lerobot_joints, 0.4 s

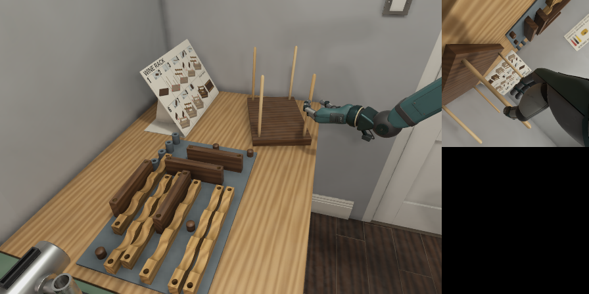R joints -42 40 104 -49 -95, 614 453 941, 100 9 -3, -9 99 -12, 30, tips 15 24 124, 21 69 126, 4 69 125. Torso joints 527. Base. Camera -215 802 1403, 80 -2 -60, -5 -100 -3
{"j1.pos": -42.1, "j2.pos": 40.2, "j3.pos": 104.4, "j4.pos": -49.1, "j5.pos": -94.8, "grip.pos": 31, "thumb_x.pos": 15.2, "thumb_y.pos": 24.1, "thumb_z.pos": 124.2, "index_x.pos": 20.7, "index_y.pos": 68.7, "index_z.pos": 125.6, "middle_x.pos": 3.7, "middle_y.pos": 69.5, "middle_z.pos": 125.2, "t1.pos": 527.1, "forward.pos": 0.0, "left.pos": 0.0, "turn_left.pos": 0.0}

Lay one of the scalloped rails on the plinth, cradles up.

{"j1.pos": -42.8, "j2.pos": 36.5, "j3.pos": 110.4, "j4.pos": -51.3, "j5.pos": -94.8, "grip.pos": 31, "thumb_x.pos": 15.4, "thumb_y.pos": 24.2, "thumb_z.pos": 124.3, "index_x.pos": 20.7, "index_y.pos": 69.3, "index_z.pos": 124.7, "middle_x.pos": 3.8, "middle_y.pos": 69.5, "middle_z.pos": 125.1, "t1.pos": 527.1, "forward.pos": 0.0, "left.pos": 0.0, "turn_left.pos": 0.0}
